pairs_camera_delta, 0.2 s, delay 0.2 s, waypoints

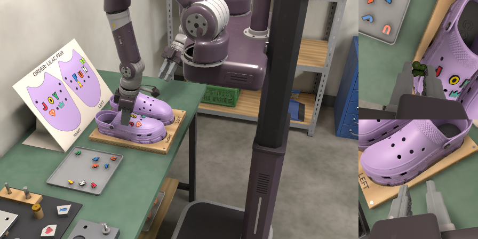R -64 -179 1562, -46 89 -2, -79 -40 46, 24. L -189 0 1314, -18 74 65, 8 -65 76, 18. Base. Camera 903, -1 -81 -58

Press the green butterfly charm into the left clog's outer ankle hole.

R: position x=+0 y=+0 z=-1 rotation rx=+0.0 ry=+0.1 rz=-0.1 | L: position x=+8 y=-16 z=+11 rotation rx=-3.8 ry=+18.4 rz=+16.5 grip=-18 | base forward=+0 left=+0 turn_left=+0.0
